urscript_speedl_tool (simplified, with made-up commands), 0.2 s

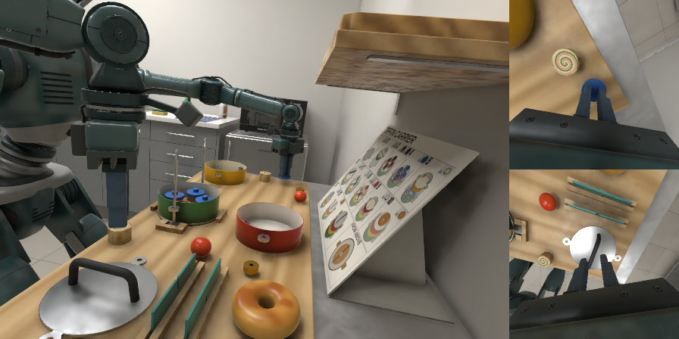R -158 165 336, 0 100 0, 34 0 -94, 23. L 135 255 960, 1 100 2, 82 -2 57, 12. Base. Camera 1127, 3 26 97, 99 -11 0

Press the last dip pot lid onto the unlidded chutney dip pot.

right: speedl(in_tool([0.000, 0.000, 0.000, 0.00, 0.00, 0.00]), a=5)
right: rq_move(201)
left: speedl(in_tool([-0.055, -0.166, -0.104, 0.03, -0.03, 0.00]), a=5)
left: rq_move(254)
set_base([0.000, 0.000, 0.00])
